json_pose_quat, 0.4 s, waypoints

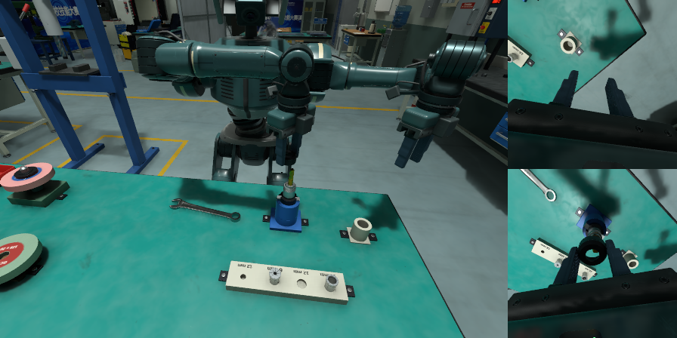R 384 136 221, 0 1 -100, -75 66 1, 41. L 382 412 233, 0 -1 -100, -55 84 -1, 44. Base. Camera 864 106 515, -81 -9 -58, -12 99 1
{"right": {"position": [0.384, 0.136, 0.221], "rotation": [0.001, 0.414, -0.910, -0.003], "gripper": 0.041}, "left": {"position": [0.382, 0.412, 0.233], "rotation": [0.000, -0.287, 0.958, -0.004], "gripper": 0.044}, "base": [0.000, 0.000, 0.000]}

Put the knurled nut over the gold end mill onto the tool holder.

{"right": {"position": [0.385, 0.153, 0.219], "rotation": [-0.002, 0.424, -0.906, -0.004], "gripper": 0.030}, "left": {"position": [0.381, 0.431, 0.234], "rotation": [0.001, -0.287, 0.958, -0.002]}}
